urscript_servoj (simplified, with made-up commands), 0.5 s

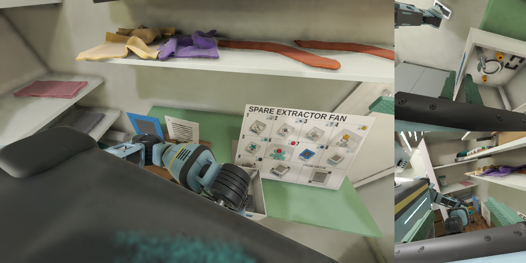R joints 49 44 2 136 -58 64 -18, 295 -142 1306, 3 100 -7, 100 -2 5, 110. L joints 64 14 -80 127 -130 95 26, 256 -52 932, 8 -30 -95, 97 24 0, 20. Torso joints 495. Base. Camera 115 32 1418, 61 27 -74, 41 -91 0
right: servoj([0.8540, 0.7748, 0.0276, 2.3785, -1.0139, 1.1165, -0.3142])
right: rq_move(0)
left: servoj([1.1193, 0.2357, -1.3935, 2.2116, -2.2748, 1.6553, 0.4523])
left: rq_move(209)
set_torso([0.495])
set_base([0.000, 0.000, 0.0000])

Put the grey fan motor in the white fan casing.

right: servoj([0.8534, 0.7747, 0.0268, 2.3787, -1.0147, 1.1162, -0.3142])
left: servoj([1.3694, 0.3253, -1.3501, 2.3144, -1.9523, 1.7195, 0.4414])
left: rq_move(191)
